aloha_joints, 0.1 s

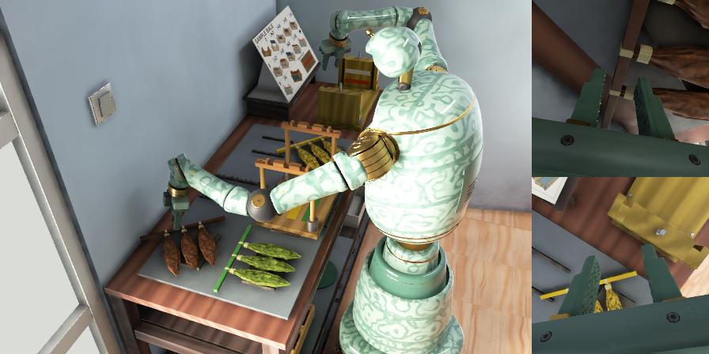R joints 139 59 -113 111 127 -111 119, 510 -334 294, 29 -20 -94, -57 -82 0, 42. L joints 68 41 -38 58 79 -110 -91, 626 481 62, 15 18 -97, -78 62 0, 30. Torso joints 257. Base. Camera -333 1303 1156, 47 -65 -60, -83 -56 -5
[1.183, 0.723, -0.672, 1.019, 1.383, -1.922, -1.585, 0.28, 2.433, 1.022, -1.964, 1.945, 2.216, -1.931, 2.081, 0.38, 0.257, 0.000, 0.000, 0.000]

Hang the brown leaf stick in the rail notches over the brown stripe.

[1.164, 0.705, -0.679, 0.962, 1.325, -1.826, -1.649, 0.28, 2.433, 1.022, -1.964, 1.945, 2.217, -1.931, 2.081, 0.38, 0.257, 0.000, 0.000, 0.000]
